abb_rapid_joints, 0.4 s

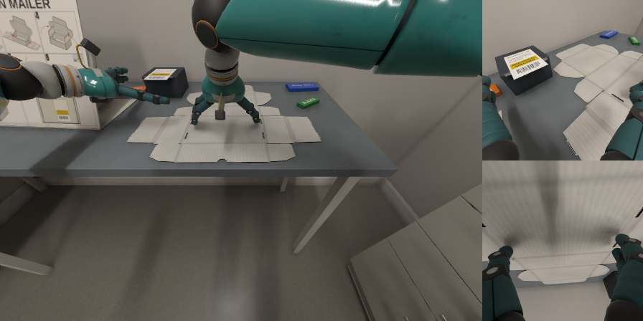R joints 73 14 -59 68 36 -76 -26, 584 42 784, 42 5 -90, -2 100 4, 126, tips 0 -85 139, 12 84 140, -12 84 140. L joints 34 33 -2 74 83 -41 28, 659 263 844, 76 -55 -34, -62 -78 -12, 126, tips 0 102 125, 12 -102 129, -12 -102 129. Torso joints 466. Base. Head 0 45. Camera 189 0 1017, 71 0 -71, 0 -100 0
T_ROB_R: MoveAbsJ [72.5,14.0,-59.4,68.2,35.9,-76.0,-25.5], vmax, fine, tool0;
T_ROB_R: g_MoveTo 126.1;
T_ROB_R: Set_thumb [0.0,-85.1,139.4];
T_ROB_R: Set_index [11.5,84.1,140.1];
T_ROB_R: Set_middle [-11.5,84.1,140.1];
T_ROB_L: MoveAbsJ [34.2,32.9,-2.5,74.3,82.9,-40.9,28.0], vmax, fine, tool0;
T_ROB_L: g_MoveTo 126.1;
T_ROB_L: Set_thumb [0.0,102.0,125.5];
T_ROB_L: Set_index [11.5,-102.3,128.6];
T_ROB_L: Set_middle [-11.5,-102.3,128.6];
Set_torso [465.7];
Set_base [0.0,0.0,0.0];
Set_head [0.0,44.9];

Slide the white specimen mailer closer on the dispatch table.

T_ROB_R: MoveAbsJ [71.5,13.1,-60.1,66.0,35.0,-73.6,-25.8], vmax, fine, tool0;
T_ROB_R: Set_thumb [0.0,-86.3,138.5];
T_ROB_R: Set_index [11.5,84.3,139.4];
T_ROB_R: Set_middle [-11.5,84.3,139.4];
T_ROB_L: MoveAbsJ [34.3,32.8,-2.5,74.1,82.9,-40.9,27.9], vmax, fine, tool0;
T_ROB_L: Set_thumb [0.0,102.1,125.3];
T_ROB_L: Set_index [11.5,-102.2,128.6];
Set_base [0.0,0.2,0.0];
